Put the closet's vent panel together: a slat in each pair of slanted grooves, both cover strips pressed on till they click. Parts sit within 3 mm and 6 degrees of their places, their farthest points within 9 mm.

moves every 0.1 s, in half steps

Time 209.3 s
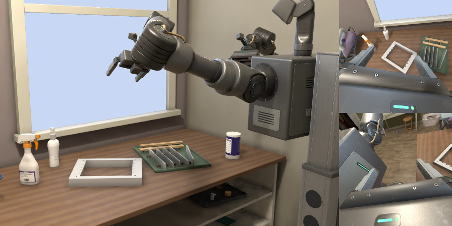C511 R571536643459546421414510551110e632543734 L458541624449561561585523548110e492508522

hold
R500496500 L500496500
R500486500e500486500 L500486500e500486500
R502474499e500474500 L502472499e500472500
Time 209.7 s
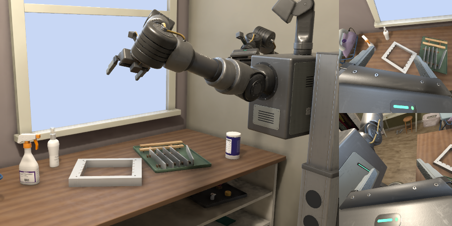C511 R571534643459546421414510551110e632542734 L458539624449561560584523548110e492507522

R502462499e500462500 L502460499e500462500
R502452499e500454500 L502452499e503454501
R500446500e500448500 L500448500e504450500
R500456500e500456500 L500456500e500456500
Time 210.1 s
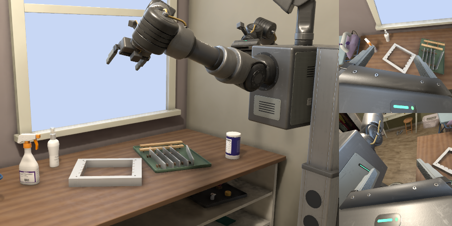C511 R571524643459546421414510550110e632532734 L458529624449561560585523548110e493497522

R500458500e500460500 L500458500e500458500
R500458500e500458500 L500458500e500458500
R500460500e500460500 L501460502e498460501
R501458502e500460500 L501458502e500458500
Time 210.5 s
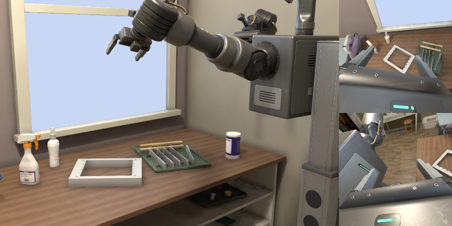C511 R571516643459546421414510551110e632523734 L458520624449561561585523548110e493488522

R501460502e500460500 L500460500e500460500
R500462500e500462500 L500462500e500462500
R500464500e500464500 L502462499e500464500
R500464500e500464500 L500464500e500464500
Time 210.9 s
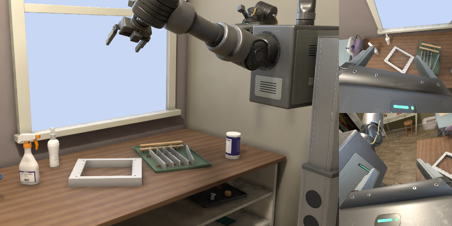C511 R571507644459546421414510551110e632515734 L458512624449561561585523548110e493480522

R502460499e500462500 L500462500e500462500
R502460499e500462500 L500462500e500462500
R500464500e500464500 L502464499e498464501
R500476500e503472501 L502474499e494472501
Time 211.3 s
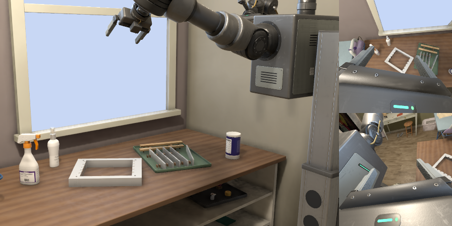C511 R571499643459546421414510551110e632507734 L458504624449561560584523548110e493472522

R500488500 L500488500
hold
hold
hold
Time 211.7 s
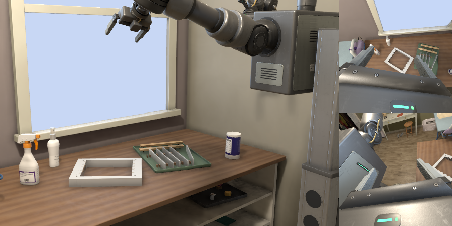C511 R571499644459546421414510551110e632505734 L458504624449561560585523548110e492470522

hold
hold
R502500499 B500500503
B501500510
B501500520
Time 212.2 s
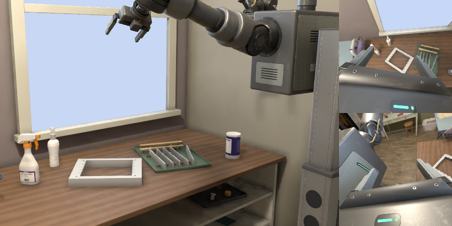C511 R570499643460546421414510550110e630505734 L458503622448561560584523549110e493470521

B502500529
L498500496 B502500537
L500498496 B503500544
B503500552
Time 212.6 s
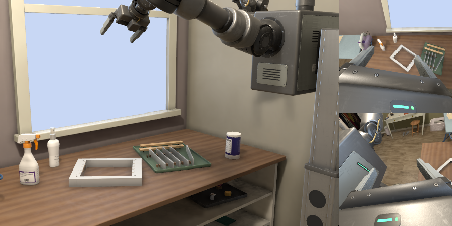C511 R565499637468546417409510540110e615505734 L455503605442561554578523558110e501470507

R499498498 L501498497 B503500558
B504500563
B504500570
L500500498 B504500575
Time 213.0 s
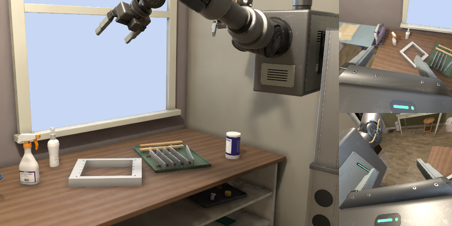C511 R557499626484546413403510522110e588505730 L456503573433561542566523572110e519471486

B505500578
R502500498 B505500580
B505500581
L502500500 B505500582
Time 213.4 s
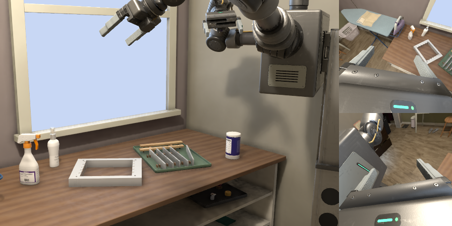C511 R551499609506546412400510498110e556505718 L465503533425561525547523585110e547471464

B505500582
B505500582
B505500579
B505500578
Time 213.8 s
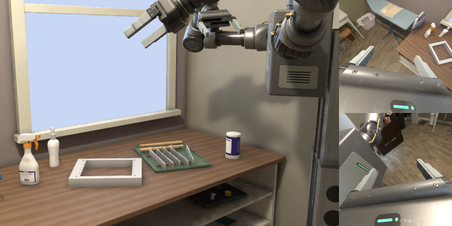C511 R549499591527546416404510475110e528505699 L484503497421561506525523594110e580471450

B504500574
B504500568
L501498503 B504500563
B504500556
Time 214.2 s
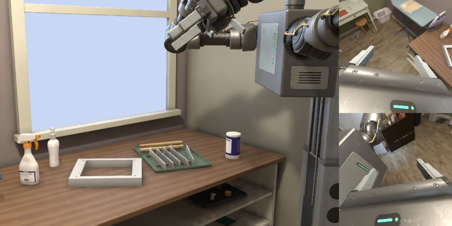C511 R551499576544546423411510455110e507505677 L507503470421561490505523597110e611471445

B503500549
B503500542
L499498502 B502500534
L498498503 B502500526
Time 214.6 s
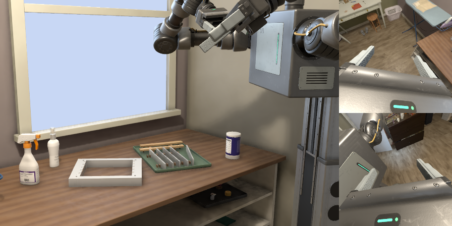C511 R553499567554546429418510444110e497505661 L523503456423561480492523597110e630471444

R499500504 B501500517
L497500503 B500500508
hold
L500498503
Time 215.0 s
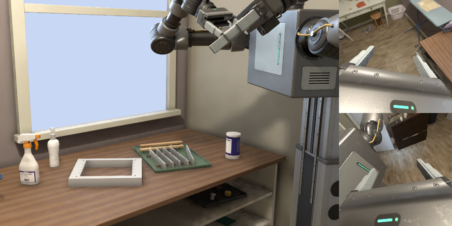C511 R554499565556546431420510441110e495505657 L527503454424561477489523597110e635470445

hold
hold
hold
E497500
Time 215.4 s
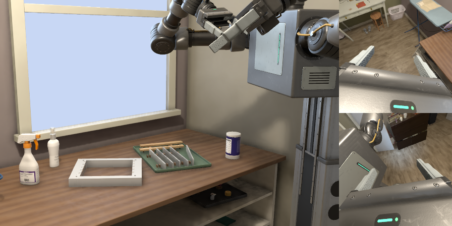C511 R554499565556546431420510441110e495505657 L527503454424561477489523597110e634470445

E481499
E454498
E421496
E390495
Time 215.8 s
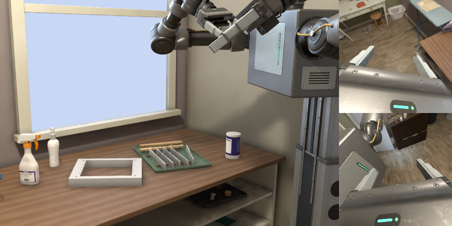C511 R554499565556546431420510441110e495505657 L527503454424561477489523597110e634470445

E366493
E350492
E344492
E349493
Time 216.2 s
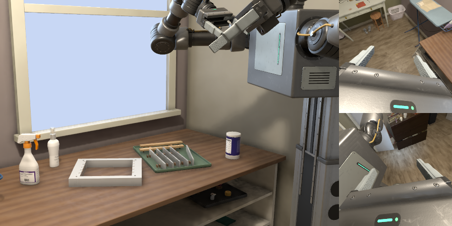C511 R554499565556546431420510441110e495505657 L527503454424561477489523597110e634470445

E365494
E390495
E421496
hold
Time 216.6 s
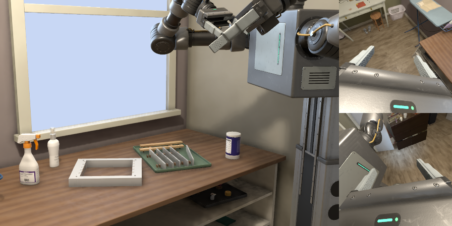C511 R554499565556546431420510441110e495505657 L527503454424561477489523597110e634470445

hold
hold
hold
hold
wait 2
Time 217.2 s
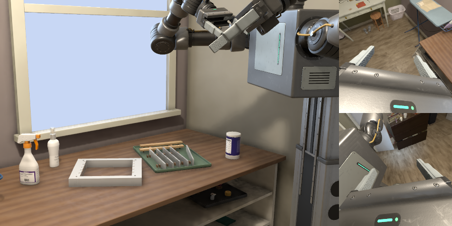C511 R554499565556546431420510441110e495505657 L527503454424561477489523597110e634470445

R496504505500502500460
R489514513501506502460
R471532528504514502460
R456548544505524504500
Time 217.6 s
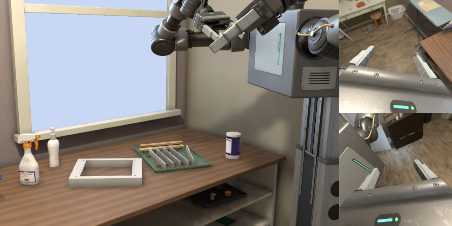C511 R550503569550548428415510448089e495507662 L527503454424561477489523597110e634470445

R445560557506530505460
R439566562506532505460
R439566562508532504469
R439568562510532503500
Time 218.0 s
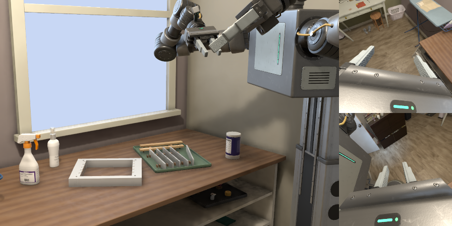C511 R537517582530553421405509470036e498514682 L527503454424561477489523597110e634470445

R439570562510532503500
R440568561508532504500
R437570563508532504500
R438570565510532503500e546512588
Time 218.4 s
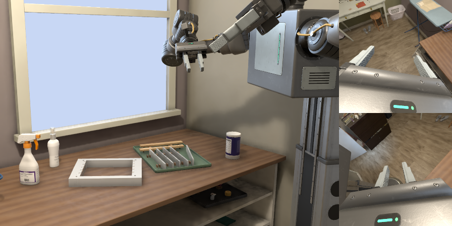C511 R524532595510558420401508493036e506522700 L527503454424561477489523597110e634470445

R438570565511532502500e549506588
R438568565508532501500
R440570563510534500500
R439570566510534500500
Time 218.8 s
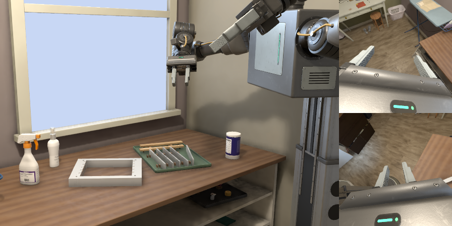C511 R511547609491564424402507518036e517525717 L527503454424561477489523597110e634470445

R439570566510532500500
R439570566510532500500
R439572566509532499500
R441572565509532499500
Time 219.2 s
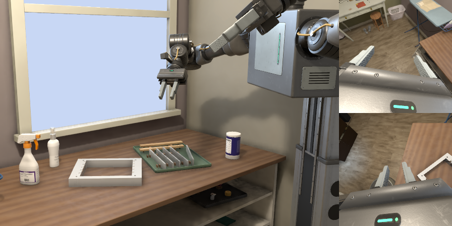C511 R498562623475569432409506540036e528530726 L527503454424561477489523597110e634470445

R441570565509534499500
R444568565509534499500
R442570567508532497500
R442572567508532497500
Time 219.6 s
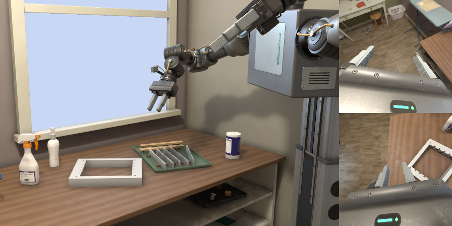C511 R485577637461573444421505561036e536533731 L527503454424561477489523597110e634470445

R443572568508532497500
R445570567508532497500
R444570565506532495500
R445572564506532495500
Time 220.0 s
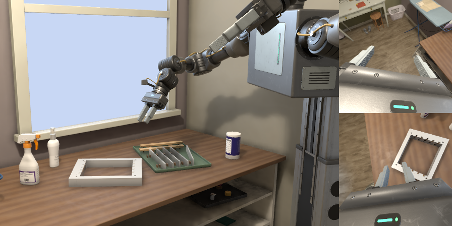C511 R473593652453577458437504578036e540537733 L527503454424561477489523597110e634470445

R445572564508532494500
R445572567507532493500
R445570564505532494500
R447572563505532494500
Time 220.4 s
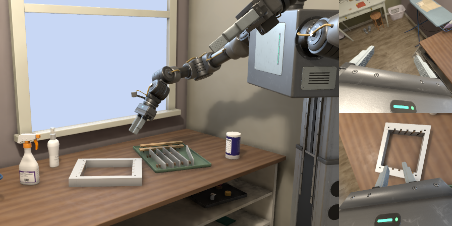C511 R462608666449582474457502590036e541542730 L527503454424561477489523597110e634470445

R447572563505532494500
R445572564504532495500
R447570563503532493500
R447572560503530493500
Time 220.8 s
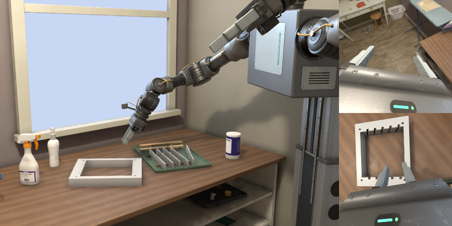C511 R451624680449585488479501598036e538548724 L527503454424561477489523597110e634470445

R449568549504526495500
R454566536502520496500
R462552520502512499500
R475536506502506499500
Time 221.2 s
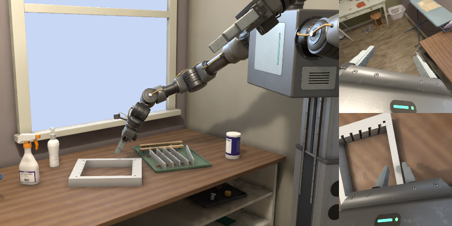C511 R442637688450587496492500600036e532554714 L527503454424561477489523597110e634470445

R484520499
R492508496
R498504497
hold
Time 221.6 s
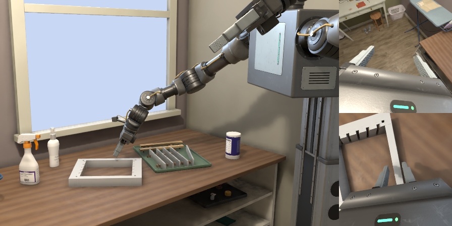C511 R441639687451587496492500600036e530555711 L527503454424561477489523597110e634470445

hold
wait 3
R497502500
R496506501
R494508499
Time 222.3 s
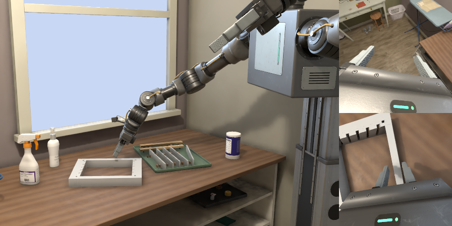C511 R440640687450587496492500600036e530555710 L527503454424561477489523597110e634470445

R493510500
R494508499
R494508499
R494508499
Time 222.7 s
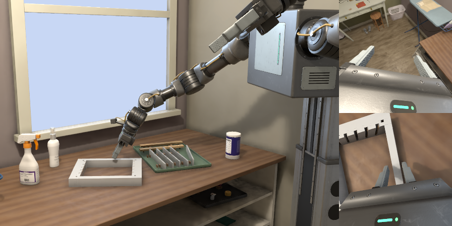C511 R439642687450587496492500600036e528556708 L527503454424561477489523597110e634470445

R493510500
R496510501
R496510501
R494508499
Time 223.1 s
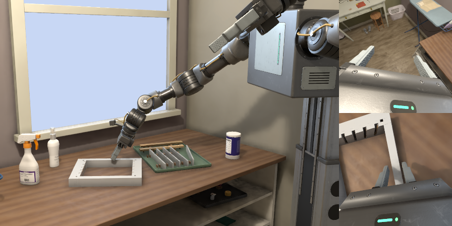C511 R438644687451587496492500600036e527556705 L527503454424561477489523597110e634470445

R494508499
R494508499
R494510499
R494508499
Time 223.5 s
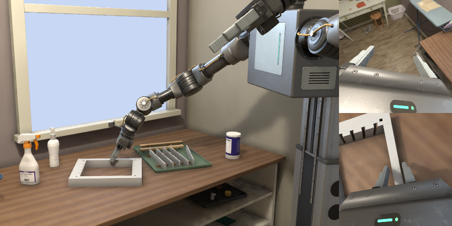C511 R436646687450587496492500600036e526557702 L527503454424561477489523597110e634470445

R496508501
R496510501
R494510499
R494510499
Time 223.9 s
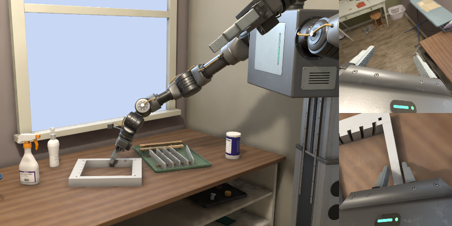C511 R435648687451587496492500600036e524557699 L527503454424561477489523597110e634470445

R496508501
R497506500
R497504500
hold
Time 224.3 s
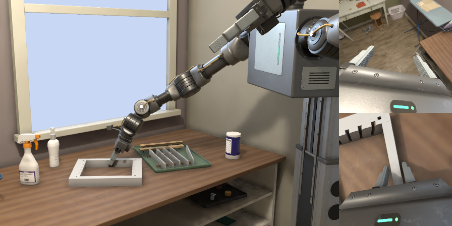C511 R435649687450587496492500600036e523558697 L527503454424561477489523597110e634470445

hold
hold
R500500500498500501464
hold
hold
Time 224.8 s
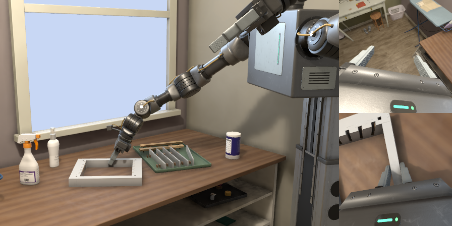C511 R434650687450587496492500600022e523558697 L527503454424561477489523597110e634470445

hold
R500500500500500500500
hold
R500500497
R504500495500502500500
R508500484500510500500
